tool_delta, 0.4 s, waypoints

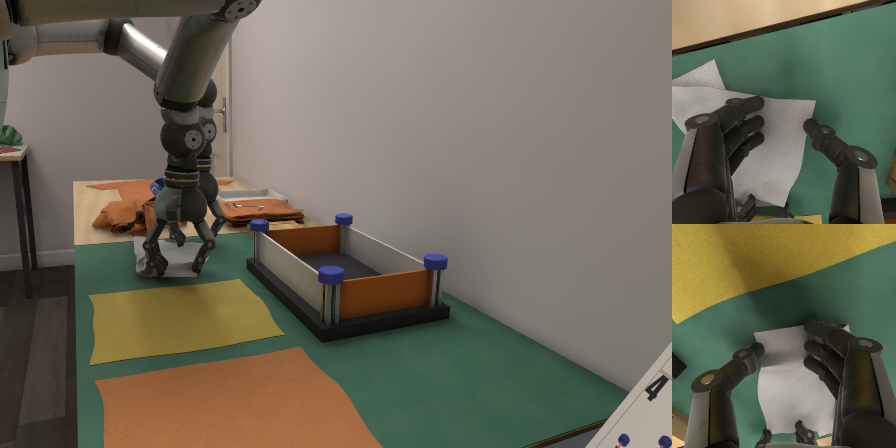R -279 308 930, -6 100 -1, -98 -6 -18, 43, tips 0 -31 145, 23 30 147, 0 30 146, -23 29 146. L -298 307 1117, -5 100 -1, 98 5 18, 42, tips 0 31 145, 23 -30 146, 0 -29 146, -23 -29 146. Base. Camera 330, 1 23 97, 100 -4 0

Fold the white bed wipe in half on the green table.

R500501505500500500501t500500500i500499500m500500500r500500500 L500501505500500500501t500500500i500500500m500500500r500500500 B500500500
